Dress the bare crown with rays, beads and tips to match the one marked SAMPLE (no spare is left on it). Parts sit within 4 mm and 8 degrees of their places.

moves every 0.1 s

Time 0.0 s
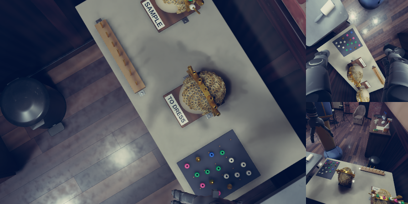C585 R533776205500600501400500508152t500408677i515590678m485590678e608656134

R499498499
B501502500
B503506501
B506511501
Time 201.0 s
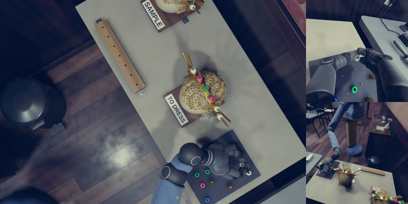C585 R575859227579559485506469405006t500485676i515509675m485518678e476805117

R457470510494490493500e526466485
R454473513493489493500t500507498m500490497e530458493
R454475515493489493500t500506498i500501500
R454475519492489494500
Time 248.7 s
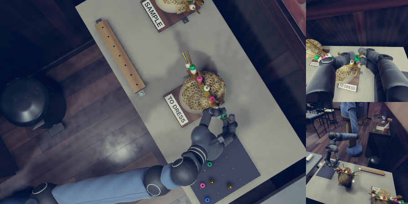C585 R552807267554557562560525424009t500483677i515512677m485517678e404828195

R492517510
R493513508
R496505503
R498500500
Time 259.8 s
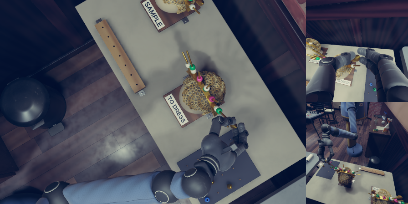C585 R557792259552563558562519424007t500484676i515510675m485517678e416822197

R498500500
hold
R498500500
R498500500
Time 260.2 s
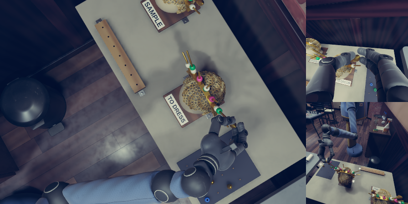C585 R557793259552563558562519424007t500484676i515510675m485517678e415823197

R498501500
R498500500
R498500500
R498500500
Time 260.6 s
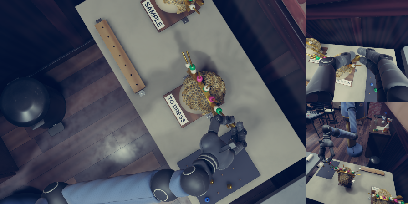C585 R556794260552563558562519424007t500484676i515510675m485517678e415823197

R498500500
R498499500
R499499500e505502495
R499500500e505502495
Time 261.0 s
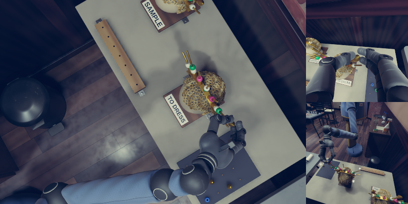C585 R556795260552563558562519424007t500484676i515510675m485517678e415824196

R499500499e503501498
R498499500e500499501
R499498499
R499498499
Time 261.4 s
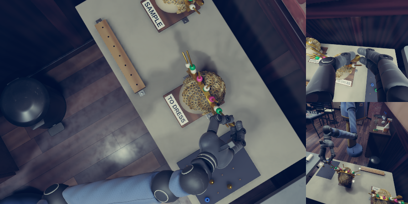C585 R556795260552563558562519424007t500484676i515510675m485517678e415824195

hold
hold
Rt500507498m500486495
hold
Rt500504499m500493498
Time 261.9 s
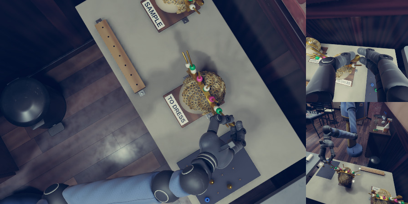C585 R556795260552563558562519424007t500484676i515510675m485517678e415824195

Rt500500499m500501500
Rt500499499i500502500m500502500
Rt500497499i500503500m500503499
Rt500496500i500505500m500503499
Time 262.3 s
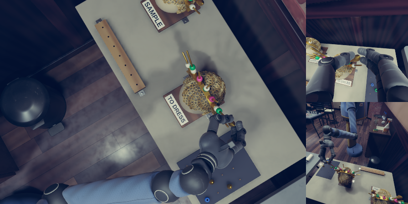C585 R556795260552563558562519424010t500482675i515511675m485520678e415824195

Rt500492501i500509502m500507500
Rt500492501i500510502m500505500
Ri500509502
Ri500506502
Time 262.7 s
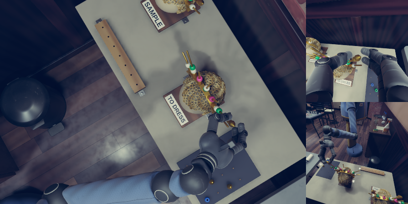C585 R556795260552563558562519424026t500474676i515521677m485525678e415824195

Ri500504501
hold
hold
R494497488t500501500i500499500m500499500
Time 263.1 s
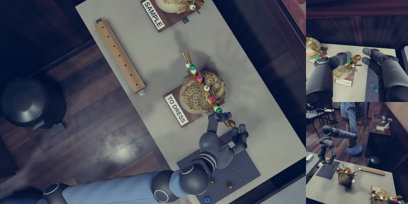C585 R556795260552563558562519424029t500473676i515525678m485525678e415824195

R489496476t500505499i500496499m500496499
R485497467t500502500i500499500m500499500
R484499465499501500500t500505498i500496499m500496499
R487508465497504499500t500499501i500501501m500500501
